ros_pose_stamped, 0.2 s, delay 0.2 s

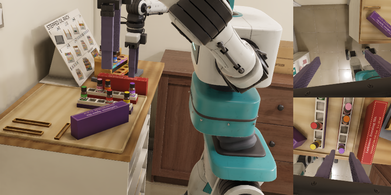R 346 -280 135, 0 -1 -100, -14 -99 1, 40. L 370 239 368, 0 0 -100, 0 -100 0, 128. Base. Camera 267 1065 631, 1 -91 -41, -100 -4 6
right_pose: {position: {x: 0.3462, y: -0.2803, z: 0.1350}, orientation: {x: 0.998, y: -0.069, z: 0.003, w: 0.004}}
right_gripper: {position: 0.0401}
left_pose: {position: {x: 0.3698, y: 0.2388, z: 0.3680}, orientation: {x: 1.000, y: 0.001, z: 0.000, w: 0.000}}
left_gripper: {position: 0.1280}
base: {forward: 0.0000, left: 0.0000, turn_left: 0.000}

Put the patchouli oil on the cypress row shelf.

right_pose: {position: {x: 0.3461, y: -0.2793, z: 0.1266}, orientation: {x: 0.998, y: -0.069, z: -0.001, w: 0.000}}
left_pose: {position: {x: 0.3697, y: 0.2387, z: 0.3680}, orientation: {x: 1.000, y: 0.001, z: 0.000, w: 0.000}}
